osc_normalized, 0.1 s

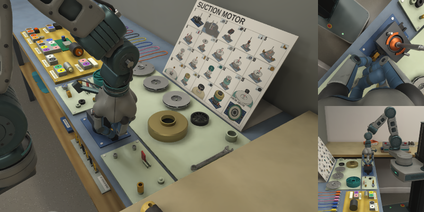R 359 -143 843, 5 22 -97, 98 -20 0, 0, tips 0 -9 158, -15 0 128, 0 10 158, 23 0 97. Base. Camera 22 -642 1349, 58 57 -58, 71 -71 1

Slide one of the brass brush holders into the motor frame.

[0.007, 0.027, 0.000, 0.000, 0.000, 0.000, 1.00, 0.000, 0.000, 0.000, 0.000, 0.000, 0.000, 0.000, 0.000, 0.000, 0.000, 0.000, 0.000, 0.000, 0.000, 0.000]
